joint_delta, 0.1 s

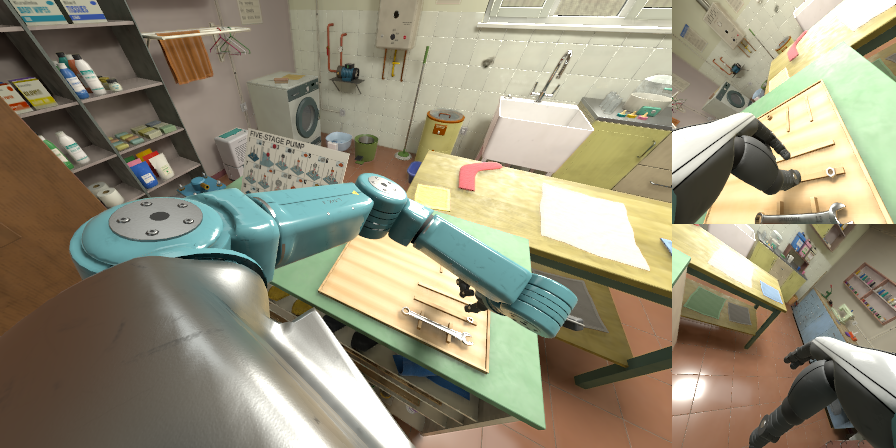R joints 94 102 -81 129 -110 70 -135, 371 -450 1142, 0 0 -100, 97 -24 0, 96, tips 15 -12 123, 21 106 124, 4 106 125. L joints 75 11 -95 86 43 -103 126, 491 78 950, -1 0 -100, -65 -76 0, 10, tips 15 -29 124, 15 -65 126, 6 -43 74. Torso joints 398. Base. Head 53 45. Camera 90 65 1458, 43 57 -70, 80 -60 0

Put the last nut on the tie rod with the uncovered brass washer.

R500500500501500500501500 L482438494403481540479501t500500500i500500500m500500500 B500500500
